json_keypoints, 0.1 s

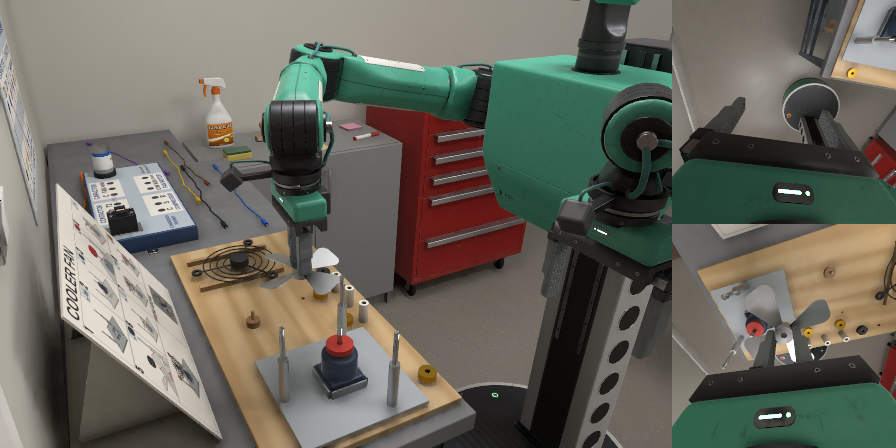R 637 11 200, -1 0 -100, -7 -100 0, 25. L 436 356 264, 0 0 -100, 0 -100 0, 110. Base. Camera 903 650 605, -41 -80 -44, -89 45 1
{"right": {"points": [638.5, 10.5, 320.0, 638.4, 33.4, 200.1, 635.4, -11.5, 200.0]}, "left": {"points": [436.0, 356.4, 383.6, 435.6, 291.1, 263.7, 435.7, 421.1, 263.5]}, "base": [0.0, 0.0, 0.000]}

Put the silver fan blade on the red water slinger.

{"right": {"points": [620.6, 61.5, 317.9, 621.1, 71.8, 198.0, 616.9, 52.1, 197.9]}, "left": {"points": [436.3, 356.6, 383.7, 435.9, 291.4, 263.8, 436.0, 421.4, 263.6]}, "base": [0.1, 0.0, 0.000]}
